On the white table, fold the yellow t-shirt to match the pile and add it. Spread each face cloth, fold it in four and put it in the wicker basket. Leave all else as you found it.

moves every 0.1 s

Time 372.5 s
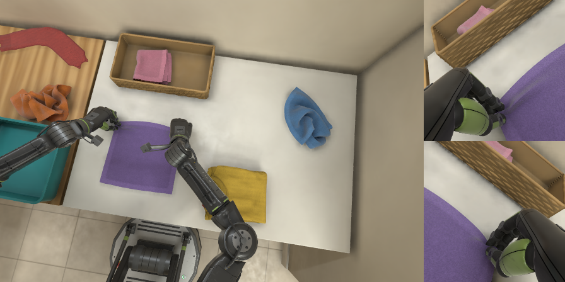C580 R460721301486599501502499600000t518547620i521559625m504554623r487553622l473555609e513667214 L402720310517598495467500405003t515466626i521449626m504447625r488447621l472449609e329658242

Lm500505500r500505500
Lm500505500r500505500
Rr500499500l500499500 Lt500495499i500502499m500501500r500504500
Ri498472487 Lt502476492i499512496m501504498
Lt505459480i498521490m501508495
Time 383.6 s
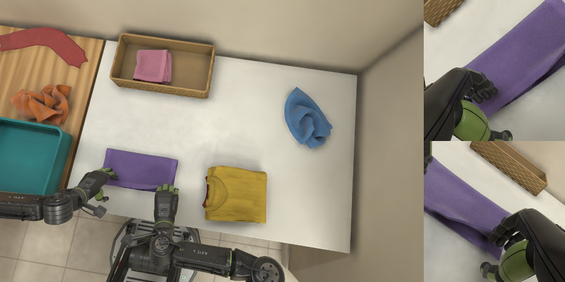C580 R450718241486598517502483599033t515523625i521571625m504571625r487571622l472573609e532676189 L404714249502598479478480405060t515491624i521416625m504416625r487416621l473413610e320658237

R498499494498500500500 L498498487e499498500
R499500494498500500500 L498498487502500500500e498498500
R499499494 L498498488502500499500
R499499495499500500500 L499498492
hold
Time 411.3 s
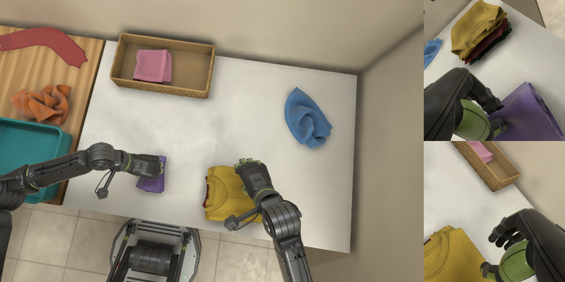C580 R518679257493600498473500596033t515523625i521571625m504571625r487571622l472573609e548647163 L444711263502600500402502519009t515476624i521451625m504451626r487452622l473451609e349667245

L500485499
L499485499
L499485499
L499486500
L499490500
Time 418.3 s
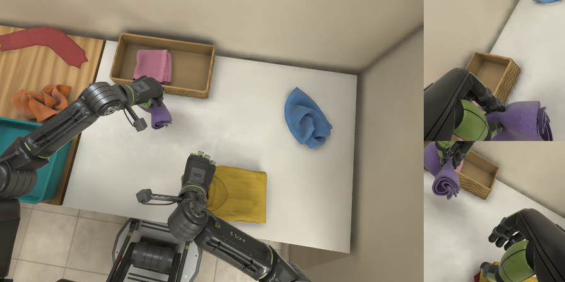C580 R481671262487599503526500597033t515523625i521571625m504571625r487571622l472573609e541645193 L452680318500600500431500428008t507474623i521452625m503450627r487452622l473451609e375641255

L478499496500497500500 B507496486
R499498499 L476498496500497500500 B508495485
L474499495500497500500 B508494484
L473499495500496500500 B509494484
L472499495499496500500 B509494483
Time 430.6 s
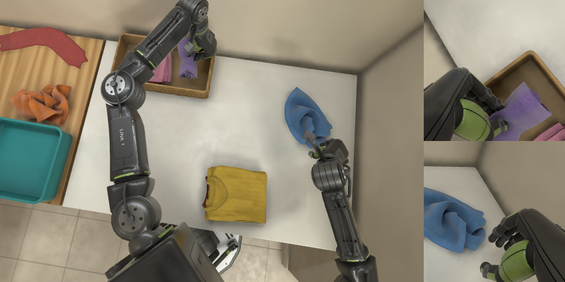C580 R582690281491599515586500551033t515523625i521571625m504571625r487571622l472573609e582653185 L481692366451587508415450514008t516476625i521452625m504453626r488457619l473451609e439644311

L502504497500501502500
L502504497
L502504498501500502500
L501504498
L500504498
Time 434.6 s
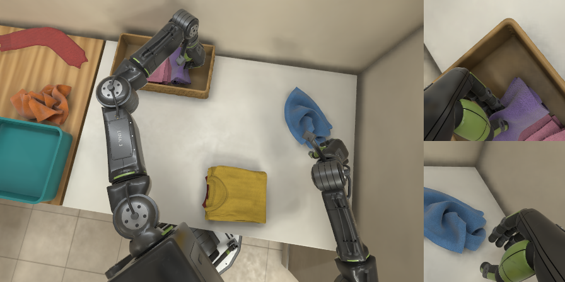C580 R582690281491599515586500551033t515523625i521571625m504571625r487571622l472573609e582653185 L470709367445583509418444513008t516476625i521452625m504453626r488457619l473451609e433649310

L497499499500501501500
hold
hold
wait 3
L500498498500500500500
L500499499500500499500
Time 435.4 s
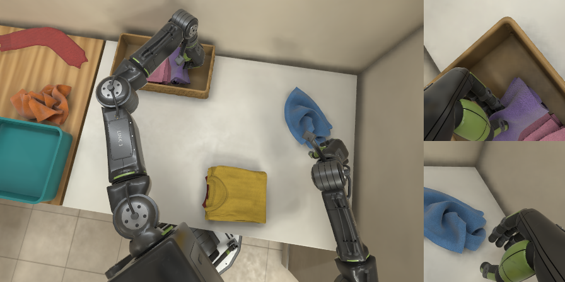C580 R582690281491599515586500551033t515523625i521571625m504571625r487571622l472573609e582653185 L470709367445583509418445514008t516475625i521452625m504453626r488458619l473451609e433649310

L499499499
L498499499500500498500
L498499499500500497500
L497500499500500497500
L498500498499500496500
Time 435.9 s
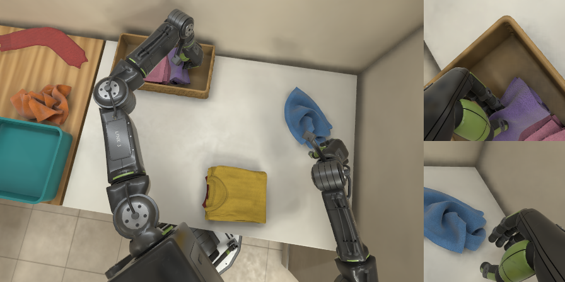C580 R582690281491599515586500551033t515523625i521571625m504571625r487571622l472573609e582653185 L469710367450586509415449514008t516475625i521452625m504453626r488457619l473451609e431649309

L498500499499500496500
L498500499499500495500
L497500499499500495500
L497500499499499495500
L498500499500499495500
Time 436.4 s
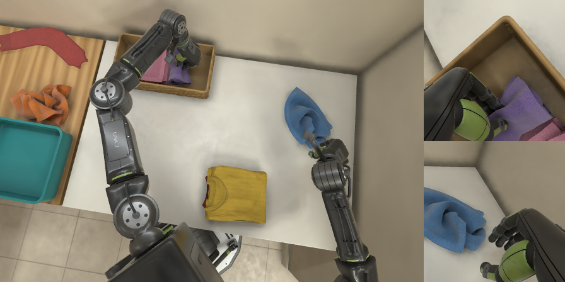C580 R582690281491599515586500551033t515523625i521571625m504571625r487571622l472573609e582653185 L468711367458590507411457515008t516474624i521451625m504452626r488457619l473451609e429650308

L498500499500500495500
L499500498499500494500
L499500499499500494500
L499500499499500495500
L499500498499500495500
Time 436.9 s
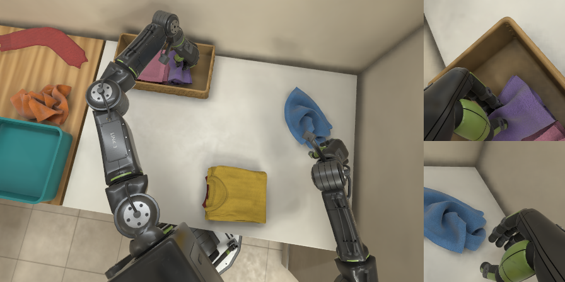C580 R582690281491599515586500551033t515523625i521571625m504571625r487571622l472573609e582653185 L468712367467594505407467515008t516473624i522450626m504451627r488457620l473451609e426650308

L499500498499500494500
L498499499500500494500
L498500499500500494500
L499500498499500495500
L499500499499500495500
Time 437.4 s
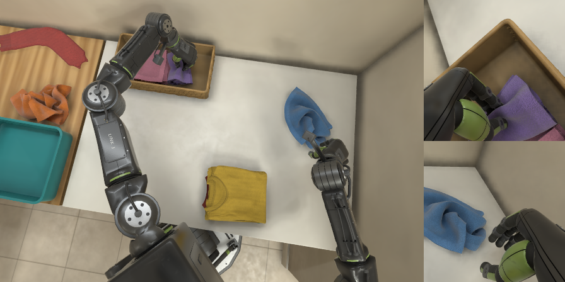C580 R582690281491599515586500551033t515523625i521571625m504571625r487571622l472573609e582653185 L468713367477597504404476516008t516473624i522449626m504451627r488457620l473451609e424650307

L499500499499500494500
L499500499499500494500m502517489
L499499498499500494500
L499499498499500494500
L499500498499500495500
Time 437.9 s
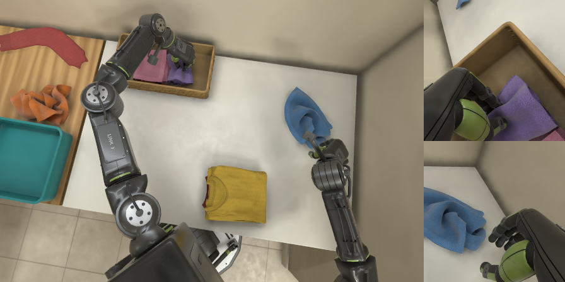C580 R582690281491599515586500551033t515523625i521571625m504571625r487571622l472573609e582653185 L468713367487599502402487516008t516472624i522449626m503450627r488456620l473451609e423650306

L499500499499500495500
L499500499499499494500
L499500498499499494500
L499499498500500495500
L499500499500500496500
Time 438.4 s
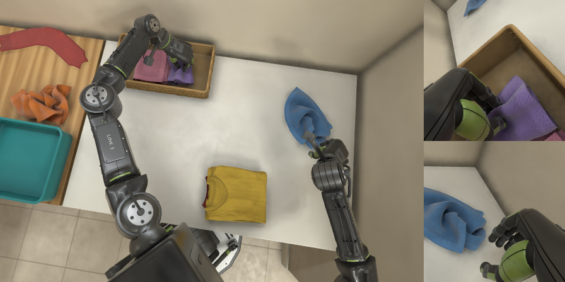C580 R582690281491599515586500551033t515523625i521571625m504571625r487571622l472573609e582653185 L468714367496600501401496516008t515472624i522448626m503450627r488456620l473451609e422651306

L499500499499500497500
L500499498499500497500
L500499498500500497500
hold
L500500499500500499500
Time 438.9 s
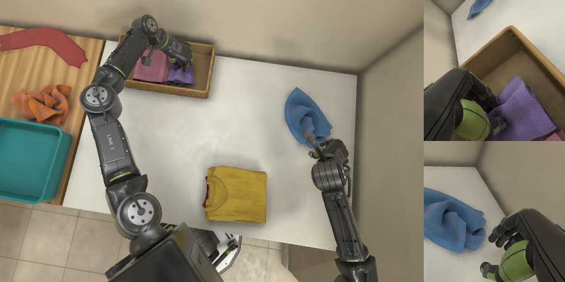C580 R582690281491599515586500551033t515523625i521571625m504571625r487571622l472573609e582653185 L468714367500600500401500516008t515471624i522448626m503450627r488456620l473451609e421651306

hold
hold
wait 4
L500500498
L500502498
L499502499
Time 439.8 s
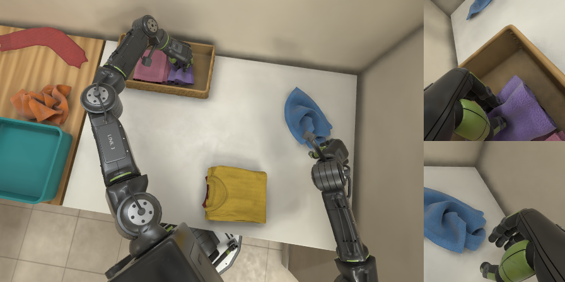C580 R582690281491599515586500551033t515523625i521571625m504571625r487571622l472573609e582653185 L468715367500600500401500516008t516471624i522448626m503450627r488456620l473451609e422652306

L499500499
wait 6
L500500499
L501500498t505459480i497524488m502511492r500497500l498495501
L502500498t501483495i499498499m500490498r498480503l496483503
Lt500513501i500472501m500474500r498465503l499469501
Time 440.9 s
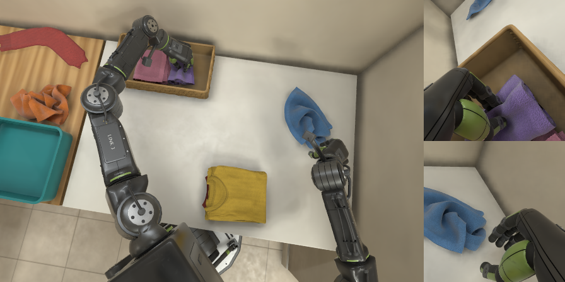C580 R582690281491599515586500551033t515523625i521571625m504571625r487571622l472573609e582653186 L468715367500600500401500516009t516471624i522447627m505448627r488453621l472448610e422652306

L502500498t499522501i499472499m499474499r499466500l502474500
L503500498t499527500i499474496m500479497r502478498l502480498
L503499498t499521498i499481495m500480496r502490498l502489498
L502499498t500513498i499486496m500484497r501497500
L502498498
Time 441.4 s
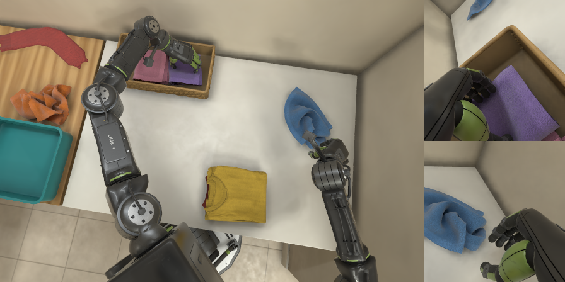C580 R582690281491599515586500551033t515523625i521571625m504571625r487571622l472573609e582653185 L469715367500600500401500516069t515496623i520411623m504413624r488415621l472413610e422652306

L502499498t500497501i500505502m500499501r500505500l500505500
L502499498t501474500i501519502m500510501
L502500498t503455494i500529500m500516501
L502500498t504450486i500530496m500517499
L502499498t503468488i500523495m500517498r500509500l500508500
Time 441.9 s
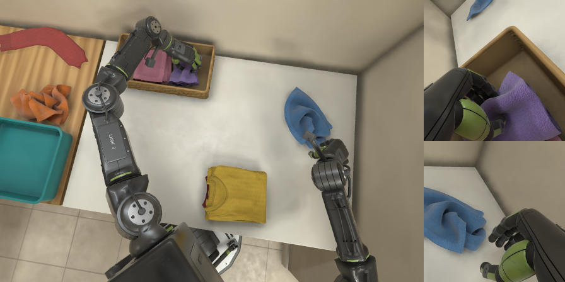C580 R582690281491599515586500551033t515523625i521571625m504571625r487571622l472573609e582653185 L471715367500600500401500516020t517461620i520431624m504422624r488419621l473418610e423652306

L502499498t501487495i500516497m500514499r500514500l500514500
L503500498t499496499i500513498m500509500r500514500l500513499
Lt498502501i500509499m500505500r500510500l500509499
L502500498t498505502i500507499m500503500r500507500l500506500
L502500498t498506503i500505500m500501501
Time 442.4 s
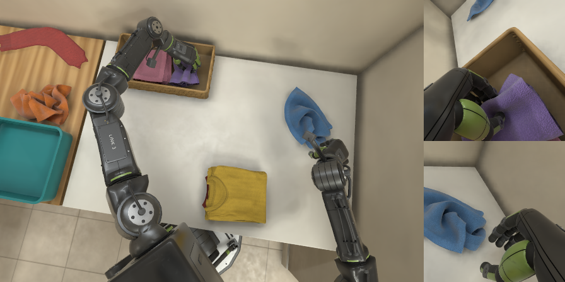C580 R582690281491599515586500551033t515523625i521571625m504571625r487571622l472573609e582653185 L472715367500600500401500516015t517465621i521436625m504433624r488435622l473434609e423652306

L502501498t498505502i500502500
L502501498t499503501r500503500l500502500
L502500498t499502501i500501500m500501501r500503500l500502500
L502500499t499502501
Ll500501500
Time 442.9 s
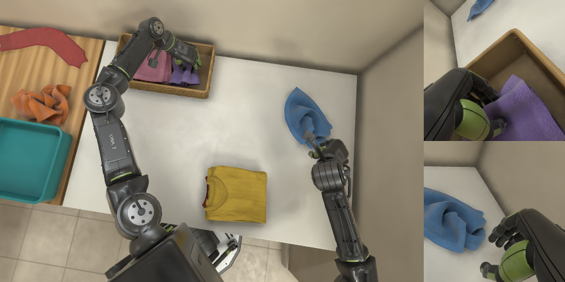C580 R582690281491599515586500551033t515523625i521571625m504571625r487571622l472573609e582653186 L473715366500600500401500516019t516471624i521438625m504435625r488439622l473438609e423652306

Li500501500r500502500l500502500
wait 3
Lt499501500m500499500l499499500
Lt499507501i500492501m500492501r499492501l499492502
Lt499517501i500481501m500483501r500481501l497479502
Lt499521500i500476500m500480500r500477500l499477500
